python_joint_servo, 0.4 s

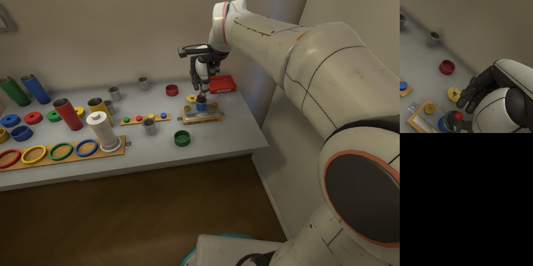R joints -18 0 99 -8 50 -22, 606 216 145, 1 0 -100, 91 41 1, 22, tips 21 44 177, 34 86 178, 9 87 178, -14 58 85, -31 57 77. Torso joints 291. Base. Camera 19 165 556, 66 7 -74, 10 -100 0
arm.servo_j([-0.316, 0.006, 1.731, -0.138, 0.877, -0.380])
arm.gripper.move(0.022)
arm.move_thumb(0.021, 0.044, 0.177)
arm.move_index(0.034, 0.086, 0.178)
arm.move_middle(0.009, 0.087, 0.178)
arm.move_ring(-0.014, 0.058, 0.085)
arm.move_little(-0.031, 0.057, 0.077)
torso.move(0.291)
base.move(0.000, 0.000, 0.000)

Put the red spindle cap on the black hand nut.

arm.servo_j([-0.315, 0.003, 1.724, -0.143, 0.891, -0.383])
arm.gripper.move(0.019)
arm.move_thumb(0.021, 0.047, 0.177)
arm.move_middle(0.009, 0.086, 0.178)
arm.move_ring(-0.014, 0.058, 0.093)
arm.move_little(-0.030, 0.056, 0.082)
